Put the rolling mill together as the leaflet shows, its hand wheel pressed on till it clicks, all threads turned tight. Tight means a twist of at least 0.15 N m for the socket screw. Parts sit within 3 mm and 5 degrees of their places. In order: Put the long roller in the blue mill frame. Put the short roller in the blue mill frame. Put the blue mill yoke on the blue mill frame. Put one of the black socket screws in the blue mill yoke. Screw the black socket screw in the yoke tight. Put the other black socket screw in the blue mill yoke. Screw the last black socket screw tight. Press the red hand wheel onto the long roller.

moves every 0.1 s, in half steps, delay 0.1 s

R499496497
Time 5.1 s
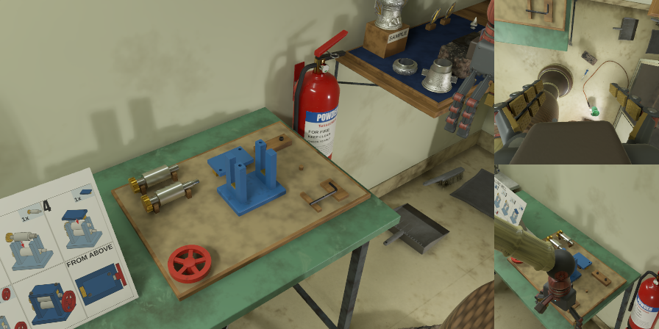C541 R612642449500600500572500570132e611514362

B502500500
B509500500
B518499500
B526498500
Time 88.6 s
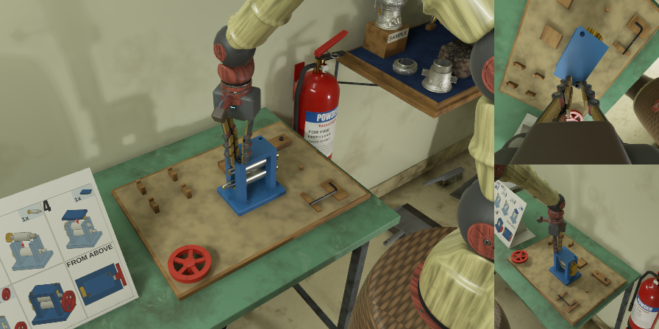C541 R491673460500600501593500464016e545533403

hold
hold
hold
hold
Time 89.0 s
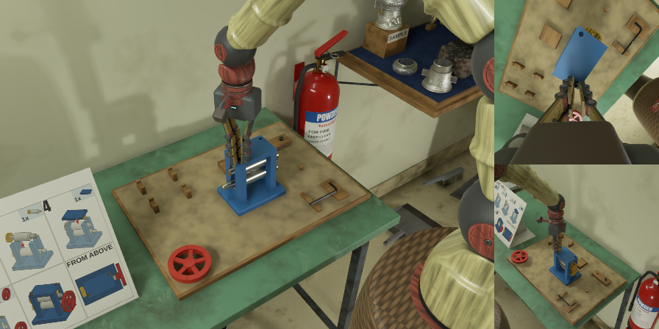C541 R492673460500600501593500464010e545533403

hold
R499496502499516502500
R499496502499532502500
R499496502502538501500
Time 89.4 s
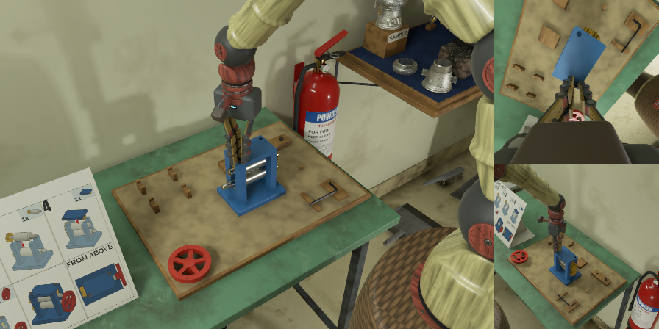C541 R492673460500600500589500454010e545533403

R499496502502538501500
R500496500502528501500
R500496500501520503500
R500496500499516502500
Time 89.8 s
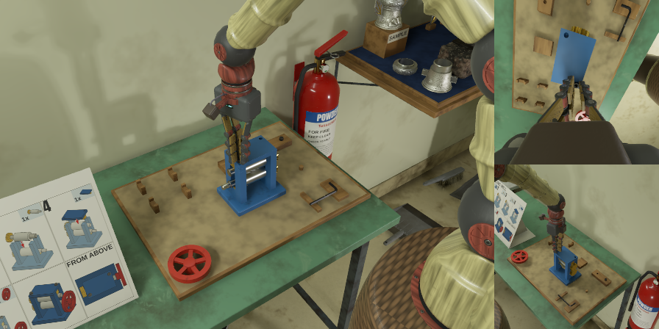C541 R492673460501600501579500438010e545533403

R500496500500516500500
R500496500502514501500
R500496500502514501500
R499496502500524500500
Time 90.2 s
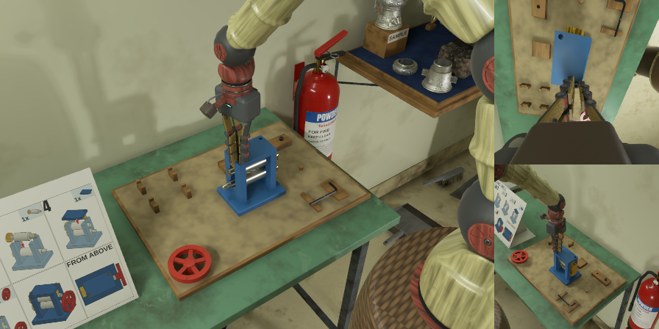C541 R492673460500600501572500431009e545533403

R499496502500534500500
R499496502501538503500
R500496500501538503500
R499496502502540501500
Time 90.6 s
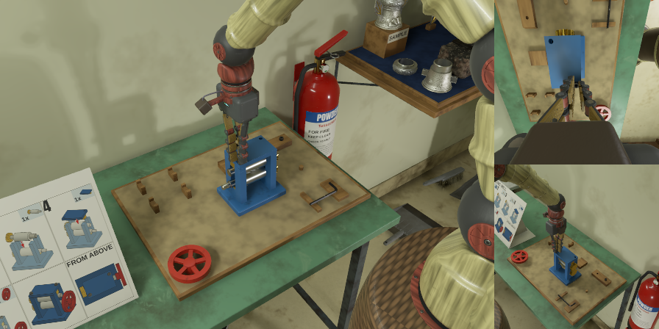C541 R491673460501600500554500416008e544533403

R503498499500500500500
hold
hold
hold
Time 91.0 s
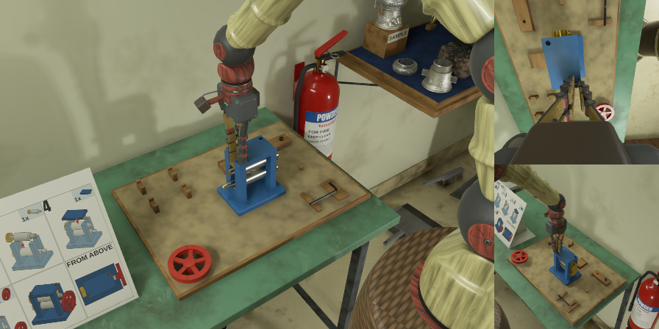C541 R491673460501600500551500414008e545533403

hold
R503498499500502500500
R503498499500516500500
R503498499500530500500
R503496499500498500500
hold
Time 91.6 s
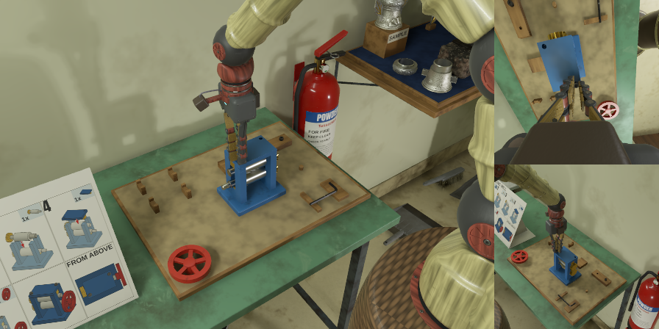C541 R491673460501600500542499409009e545533403

hold
hold
hold
R503496499500500500515
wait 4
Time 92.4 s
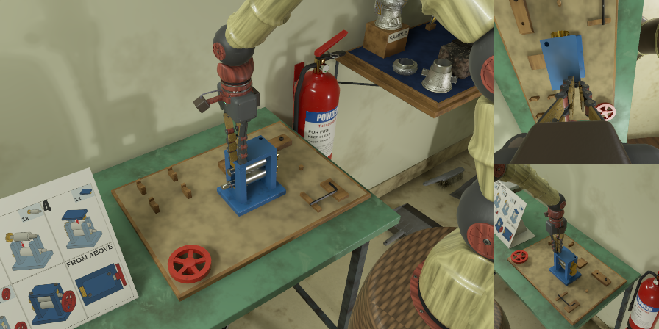C541 R491673460501600500549499413009e545533403

hold
hold
hold
hold
hold
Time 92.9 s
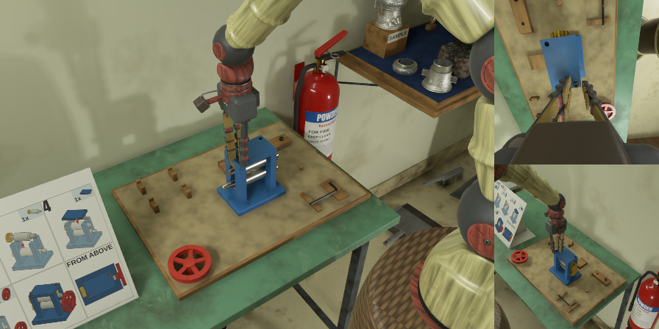C541 R491673460501600500549499413024e545533403

hold
hold
R503500499
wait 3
R505476503500496500506
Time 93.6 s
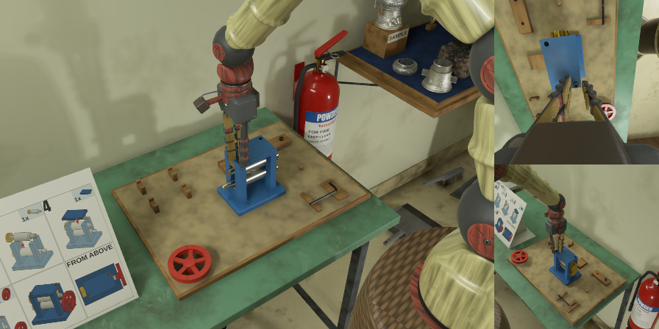C541 R491673460501600500549499413024e544533403

R509456509500488500500
R518448530501460503500
R528456552500432500500
R532468566500418500500
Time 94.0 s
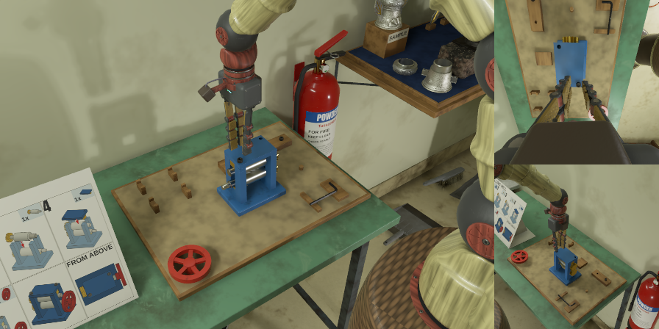C541 R494665464500600501566500425024e547530402

R533482568500414500500
R532492566500412500500
R532494566500410500500
R533500564501410498500
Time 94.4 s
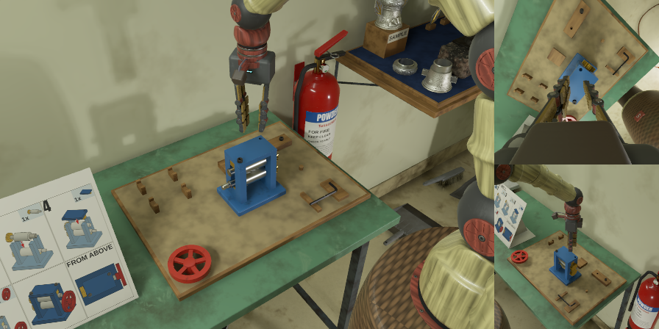C541 R500662479500600500598500479030e550531408

R532504566503412499500
R532508566502412501500
R532512566500410500500
R532520566501410498500
